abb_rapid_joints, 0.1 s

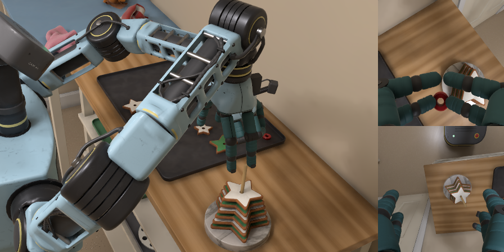R joints -17 145 50 75 140 -115 -60, 398 -259 370, 0 0 -100, 0 100 0, 112, tips 19 -66 131, 19 66 131, -19 66 131, -19 -66 131. L joints 121 -2 -99 60 -74 73 -56, 566 -106 216, 43 -22 -88, -48 -88 -1, 1, tips 19 10 106, 19 -8 106, -19 -14 109, -19 14 109. Torso joints 553. Base. Camera 73 -852 912, 31 73 -61, 93 -37 4
T_ROB_R: MoveAbsJ [-16.9,145.0,49.5,75.0,140.4,-115.1,-59.9], vmax, fine, tool0;
T_ROB_R: g_MoveTo 111.7;
T_ROB_R: Set_thumb [18.6,-65.8,131.2];
T_ROB_R: Set_index [18.6,65.7,131.2];
T_ROB_R: Set_middle [-18.6,65.7,131.2];
T_ROB_R: Set_ring [-18.6,-65.7,131.2];
T_ROB_L: MoveAbsJ [121.2,-2.4,-99.5,59.8,-74.1,73.0,-55.5], vmax, fine, tool0;
T_ROB_L: g_MoveTo 1.5;
T_ROB_L: Set_thumb [18.6,9.9,106.2];
T_ROB_L: Set_index [18.6,-7.7,105.5];
T_ROB_L: Set_middle [-18.6,-14.0,109.1];
T_ROB_L: Set_ring [-18.6,13.8,108.8];
Set_torso [553.2];
Set_base [0.0,0.0,0.0];

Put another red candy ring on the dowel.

T_ROB_L: MoveAbsJ [121.6,-12.1,-96.9,51.8,-72.8,74.7,-56.5], vmax, fine, tool0;
T_ROB_L: g_MoveTo 1.1;
T_ROB_L: Set_middle [-18.6,-7.7,105.4];
T_ROB_L: Set_ring [-18.6,7.8,105.4];
Set_base [0.0,-0.1,0.0];
